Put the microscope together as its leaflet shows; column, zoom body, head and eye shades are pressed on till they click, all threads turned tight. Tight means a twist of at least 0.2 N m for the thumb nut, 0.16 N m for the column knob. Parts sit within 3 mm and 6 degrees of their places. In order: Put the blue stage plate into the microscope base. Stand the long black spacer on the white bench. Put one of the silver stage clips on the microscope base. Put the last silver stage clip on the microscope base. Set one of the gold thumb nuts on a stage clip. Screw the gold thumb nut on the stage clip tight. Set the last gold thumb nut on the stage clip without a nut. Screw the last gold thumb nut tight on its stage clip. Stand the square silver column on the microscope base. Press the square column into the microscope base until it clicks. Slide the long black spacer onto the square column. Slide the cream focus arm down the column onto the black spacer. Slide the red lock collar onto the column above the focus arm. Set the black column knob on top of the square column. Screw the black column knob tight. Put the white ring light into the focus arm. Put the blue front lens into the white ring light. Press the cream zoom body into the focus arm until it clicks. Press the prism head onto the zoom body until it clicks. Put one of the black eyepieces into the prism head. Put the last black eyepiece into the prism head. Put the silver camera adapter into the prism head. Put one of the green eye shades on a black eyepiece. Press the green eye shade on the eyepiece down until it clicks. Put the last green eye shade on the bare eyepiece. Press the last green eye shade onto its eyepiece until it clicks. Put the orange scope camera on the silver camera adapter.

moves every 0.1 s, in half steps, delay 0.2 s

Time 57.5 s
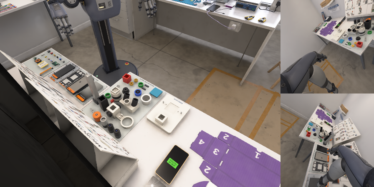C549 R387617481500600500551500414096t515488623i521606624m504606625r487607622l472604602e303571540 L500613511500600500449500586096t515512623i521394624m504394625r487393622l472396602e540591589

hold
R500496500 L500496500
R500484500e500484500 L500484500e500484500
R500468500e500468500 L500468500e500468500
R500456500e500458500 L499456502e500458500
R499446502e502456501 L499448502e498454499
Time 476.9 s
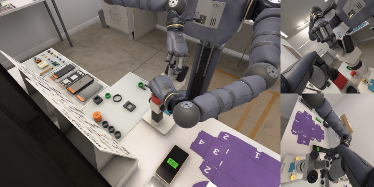C549 R524611377474596491527498404036t515520624i524571625m506572625r490542559l479540554e465564453 L509623360475582552521557421000t521456580i518452624m506456574r490460566l478461560e593602352

Rr500500502
Rr500500502l501500502
Rr500500502
Rr500500502l501500502
R502496501t500496500i500504500m500504500
R502472504l500500501
R497450505t500497500
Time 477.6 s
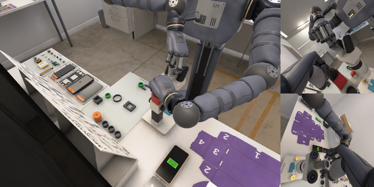C549 R524611377474596491527498404036t515521624i524572625m506572625r490541565l479539558e465564453 L509623360475582552521557421000t521456580i518452624m506456574r490460566l478461560e593602352

R473454514501500498500
R444478528503500495500i500501500e475500559
R421512537502502492500e463528580
R410542540502502492500e460550588
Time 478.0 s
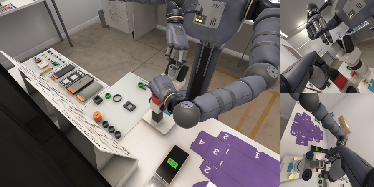C549 R522603378474596491527499404043t515517624i524576625m506576625r490541565l478539559e464561456 L509623360475581552521557421000t521456580i518452624m506456574r490460566l478461560e593602352

R408560539503502490500e468554586
R412566536503504490500
R413566537503504488500
R413564537503504488500
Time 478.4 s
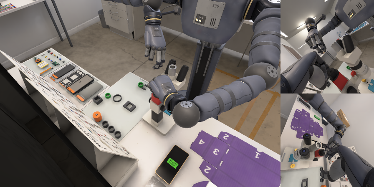C549 R504610385480598494526499403044t515517624i524576625m506576625r490541565l478539559e457568475 L509623361475582552521557421000t521456580i518452624m506456574r490460566l478461560e593602352

R411564538504504486500
R411566538504504486500
R411566538504504486500
R413564537504504486500
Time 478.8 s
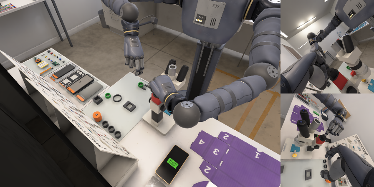C549 R485623392490599497523499403044t515517624i524576625m506576625r490541565l478539559e454578493 L509623360475582552521557421000t521456580i518452624m506456574r490460566l478461560e593602352

R413564537504504486500e504520525
R413566537504504486500e503520511
R414570536503504488500e502524501
R420576534503502488500
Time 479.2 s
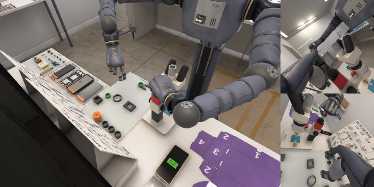C549 R466637399501600500520500402044t515517624i524576625m506576625r490541565l478539559e455583504 L509623360475582552521557421000t521456580i518452624m506456574r490460566l478461560e593602352

R428582532502502489500
R437590528501502491500
R450598522501502491500
R465604517502502492500
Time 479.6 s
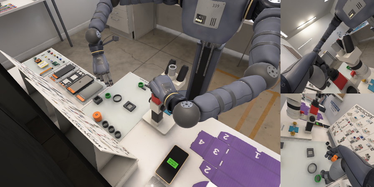C549 R448653406511599502518500402044t515517624i524576625m506576625r490541565l478539559e456589506 L509623360475582552521557421000t521456580i518452624m506456574r490460566l478461560e593602352

R481594509500502496500
R493576505499502497500e502536457
R501544503e502522469
hold
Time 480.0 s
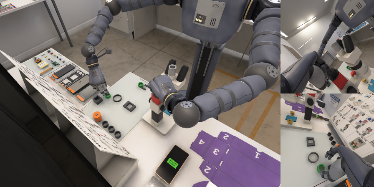C549 R440674409517599503516500401044t515517624i524576625m506576625r490541565l478539559e457599501 L509623360475582552521557421000t521456580i518452624m506456574r490460566l478461560e593602352

hold
hold
hold
R501512503
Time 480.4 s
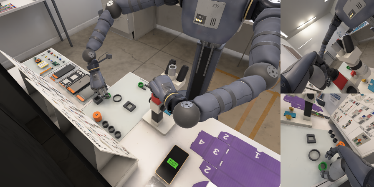C549 R440679409517598502516500401044t515517624i524576625m506576625r490541565l478539559e457601499 L509623360475582552521557421000t521456580i518452624m506456574r490460566l478461560e593602352

R502524504t500504500i500496500m500496500
R505528503t500505500i500495500
R503524502t500505500m500496500
R502514501t500504500i500495500m500496500
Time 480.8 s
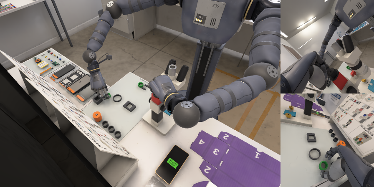C549 R440682410517598503516500401043t515518624i524576625m506576625r490541565l478539559e457602498 L509623360475582552521557421000t521456580i518452624m506456574r490460566l478461560e593602352

Rt500504500i500495500m500496500
Rt500504500m500496500
R503500502t500504500i500495500m500496500
Rt500499500i500501500m500496500
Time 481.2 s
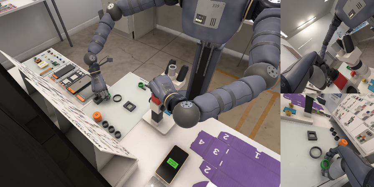C549 R440685410517598503516500401031t515524624i524569625m506570625r490541565l478539559e458604497 L509623360475582552521557421000t521456580i518452624m506456574r490460566l478461560e593602352

Rt500503500i500499500m500499500
Rt501510498i499496499m500498499r500500499l501500499
Rt501517496i499493498m500495498r500500497l501500497
Rt501513497i499494498m500495498
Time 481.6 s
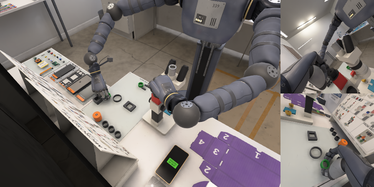C549 R440685410517598502516500401028t515524625i524568625m506567625r490541565l478539559e458604498 L509623360475582552521557421000t521456580i518452624m506456574r490460566l478461560e593602352

R502500501i499493498m500494498r500500497l501500497
R502496501t501512497r500500497l501501498
R506470501501496503500t501513497l500501498
R512440500502492504500i499492499m500493498r500500497l500500498
